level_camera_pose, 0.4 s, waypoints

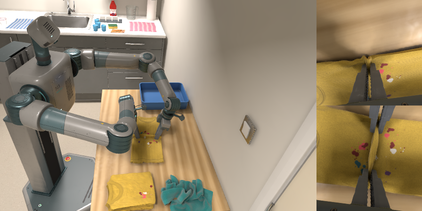R -40 999 999, 26 97 1, 3 0 -100, 7. L 74 999 1001, -26 97 -1, 3 0 -100, 6. Base. Camera 1798, 5 61 79, 100 -8 0
R490750500526597501503500400007 L519750500474597499503500400006 B500500500

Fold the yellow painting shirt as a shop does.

R490748500526597501503500400005 L519748501474597499503500400005
